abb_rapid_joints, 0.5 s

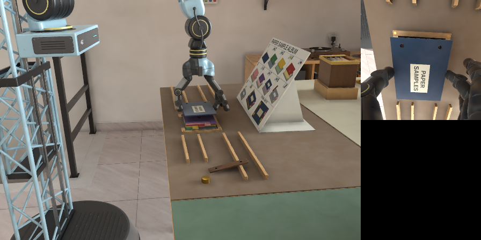R joints 17 44 7 121 -21 16 4, 586 -110 65, -1 -2 -100, 100 8 -1, 106, tips 0 -68 176, 30 95 176, 0 61 178, -30 98 175. Torso joints 665. Camera 526 -1330 448, -1 94 -34, 100 -1 -3
MoveAbsJ [17.1,44.1,6.8,121.0,-20.9,16.5,3.6], vmax, fine, tool0;
g_MoveTo 105.9;
Set_thumb [0.0,-68.0,176.2];
Set_index [30.3,94.8,176.0];
Set_middle [0.0,61.2,178.1];
Set_ring [-30.3,97.8,175.4];
Set_torso [665.0];

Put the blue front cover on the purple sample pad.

MoveAbsJ [17.1,44.6,6.6,120.8,-21.0,16.1,3.6], vmax, fine, tool0;
g_MoveTo 90.6;
Set_thumb [0.0,-50.0,177.0];
Set_index [30.3,94.6,176.1];
Set_middle [0.0,36.1,177.1];
Set_ring [-30.3,98.1,175.3];
